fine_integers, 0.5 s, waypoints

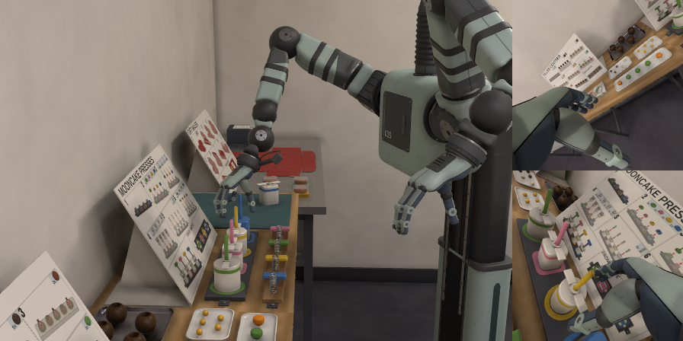R 487 -150 103, -4 22 -97, 98 21 0, 70, tips 13 -3 105, 20 80 106, 6 81 106, -8 34 55. L 308 472 272, 0 0 -100, -100 0 0, 81, tips 13 10 103, 18 -89 104, 3 -89 105, -11 -90 102. Base. Camera 805 1329 625, -23 -94 -26, -97 25 -2
48690,-14969,10319,-18526,-23062,-2190,7044,1256,-259,10467,1974,8036,10565,565,8054,10559,-815,3400,5544,30765,47162,27248,22200,-22184,8,8060,1259,1027,10332,1776,-8898,10428,334,-8947,10526,-1057,-9014,10208,0,0,0

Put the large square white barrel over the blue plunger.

43232,-25950,15648,-12835,-26254,-1525,7082,1260,-275,10470,1969,8062,10562,561,8091,10558,-818,3386,5488,30723,46989,27338,22217,-22199,-21,8060,1259,1026,10332,1776,-8897,10428,334,-8946,10526,-1057,-9014,10208,5,1,2
